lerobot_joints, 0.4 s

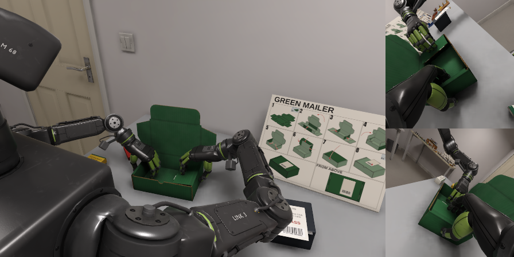R joints 61 23 -60 59 114 -76 -80, 523 -44 886, -7 33 -94, -18 92 34, 49, tips 15 15 125, 21 79 125, 4 79 125, -13 79 121, -28 81 109. L joints 55 41 -63 83 93 -62 -51, 503 146 837, 0 -2 -100, -19 98 -2, 39, tips 15 -21 124, 21 -75 125, 4 -74 125, -12 -74 122, -28 -75 109. Torso joints 425. Base. Camera -121 -380 1488, 77 40 -50, 45 -89 -1
{"right_j1.pos": 60.8, "right_j2.pos": 22.9, "right_j3.pos": -60.1, "right_j4.pos": 58.6, "right_j5.pos": 114.1, "right_j6.pos": -75.6, "right_j7.pos": -80.2, "right_grip.pos": 51, "right_thumb_x.pos": 14.8, "right_thumb_y.pos": 15.2, "right_thumb_z.pos": 124.5, "right_index_x.pos": 21.1, "right_index_y.pos": 79.3, "right_index_z.pos": 125.4, "right_middle_x.pos": 4.0, "right_middle_y.pos": 79.4, "right_middle_z.pos": 125.0, "right_ring_x.pos": -12.7, "right_ring_y.pos": 78.6, "right_ring_z.pos": 121.3, "right_little_x.pos": -27.9, "right_little_y.pos": 81.2, "right_little_z.pos": 109.5, "left_j1.pos": 54.7, "left_j2.pos": 40.9, "left_j3.pos": -63.2, "left_j4.pos": 82.8, "left_j5.pos": 92.9, "left_j6.pos": -62.0, "left_j7.pos": -50.7, "left_grip.pos": 40, "left_thumb_x.pos": 14.9, "left_thumb_y.pos": -20.6, "left_thumb_z.pos": 124.2, "left_index_x.pos": 21.2, "left_index_y.pos": -74.6, "left_index_z.pos": 125.2, "left_middle_x.pos": 3.8, "left_middle_y.pos": -74.3, "left_middle_z.pos": 125.0, "left_ring_x.pos": -12.4, "left_ring_y.pos": -73.9, "left_ring_z.pos": 122.0, "left_little_x.pos": -27.7, "left_little_y.pos": -75.5, "left_little_z.pos": 108.9, "t1.pos": 425.0, "forward.pos": 0.0, "left.pos": 0.0, "turn_left.pos": 0.0}

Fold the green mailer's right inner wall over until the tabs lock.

{"right_j1.pos": 64.1, "right_j2.pos": 21.0, "right_j3.pos": -65.9, "right_j4.pos": 59.3, "right_j5.pos": 106.9, "right_j6.pos": -73.8, "right_j7.pos": -74.8, "right_grip.pos": 21, "right_thumb_x.pos": 16.4, "right_thumb_y.pos": 35.4, "right_thumb_z.pos": 120.8, "right_index_x.pos": 21.1, "right_index_y.pos": 69.4, "right_index_z.pos": 124.0, "right_middle_x.pos": 4.1, "right_middle_y.pos": 75.3, "right_middle_z.pos": 124.6, "right_ring_x.pos": -12.7, "right_ring_y.pos": 74.2, "right_ring_z.pos": 121.3, "right_little_x.pos": -27.9, "right_little_y.pos": 77.1, "right_little_z.pos": 109.5, "left_j1.pos": 54.3, "left_j2.pos": 40.4, "left_j3.pos": -64.4, "left_j4.pos": 81.8, "left_j5.pos": 91.5, "left_j6.pos": -62.0, "left_j7.pos": -50.5, "left_grip.pos": 42, "left_thumb_x.pos": 15.2, "left_thumb_y.pos": -20.8, "left_thumb_z.pos": 124.2, "left_index_x.pos": 20.2, "left_index_y.pos": -74.4, "left_index_z.pos": 126.4, "left_middle_x.pos": 4.7, "left_middle_y.pos": -77.2, "left_middle_z.pos": 127.2, "left_ring_x.pos": -12.3, "left_ring_y.pos": -73.8, "left_ring_z.pos": 122.1, "left_little_x.pos": -28.1, "left_little_y.pos": -74.9, "left_little_z.pos": 108.9, "t1.pos": 424.8, "forward.pos": 0.0, "left.pos": 0.0, "turn_left.pos": 0.0}
